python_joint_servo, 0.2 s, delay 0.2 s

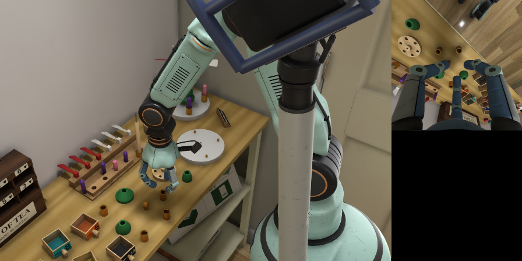R joints -13 12 132 -4 29 -85, 323 81 918, -1 0 -100, -20 98 0, 33, tips 0 -24 146, 21 12 146, -21 12 146. Torso joints 271. Base. Camera -197 725 1815, 41 -63 -65, -83 -55 1
arm.servo_j([-0.235, 0.209, 2.296, -0.072, 0.509, -1.477])
arm.gripper.move(0.033)
arm.move_thumb(0.000, -0.024, 0.146)
arm.move_index(0.021, 0.012, 0.146)
arm.move_middle(-0.021, 0.012, 0.146)
torso.move(0.271)
base.move(0.000, 0.000, 0.000)

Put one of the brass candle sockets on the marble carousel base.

arm.servo_j([-0.240, 0.367, 2.323, -0.088, 0.324, -1.515])
arm.move_thumb(0.000, -0.025, 0.146)
arm.move_index(0.021, 0.012, 0.147)
arm.move_middle(-0.021, 0.012, 0.147)
